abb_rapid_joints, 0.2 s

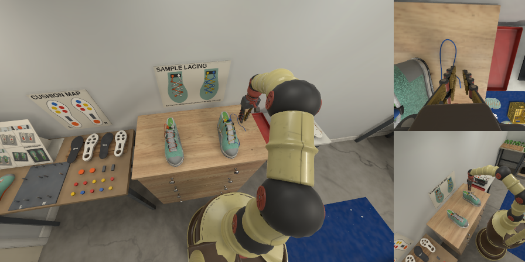R joints 21 9 50 66 1 55 -25, 606 -211 998, 0 0 -100, 7 -100 0, 18. Torso joints 247. Camera 46 186 1728, 57 -9 -82, -16 -99 0
MoveAbsJ [20.8,9.4,49.5,66.1,0.6,54.8,-25.2], vmax, fine, tool0;
g_MoveTo 18.1;
Set_torso [247.4];

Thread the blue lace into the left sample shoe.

MoveAbsJ [21.1,8.0,50.7,67.9,0.6,53.2,-32.5], vmax, fine, tool0;
